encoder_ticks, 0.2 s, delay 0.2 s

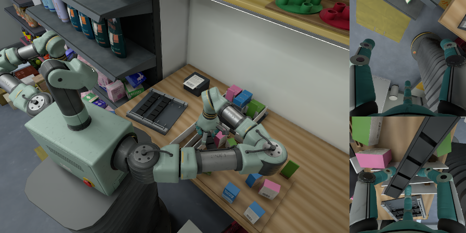R joints 91 62 -89 128 -125 111 77, 383 -284 119, 0 0 -100, -68 73 0, 48, tips 0 -36 147, 26 16 146, -25 16 145. L joints 110 89 -87 136 -122 133 -48, 273 400 205, 0 0 -100, 68 -74 0, 142, tips 0 82 147, 71 -41 147, -71 -41 147. Torso joints 382. Base. Camera -200 -450 929, 57 32 -75, 50 -87 1
3086,2754,1032,3501,630,3311,2920,48,0,-36,147,26,16,146,-25,16,145,3300,3062,1057,3594,655,3566,1506,142,0,82,147,71,-41,147,-71,-41,147,382,0,0,2048

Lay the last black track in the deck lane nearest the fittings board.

3047,2528,1076,3377,594,3347,3200,33,0,-23,143,20,6,143,-22,8,143,3301,3063,1057,3594,656,3566,1506,142,0,82,147,71,-41,147,-71,-41,147,382,0,0,2048
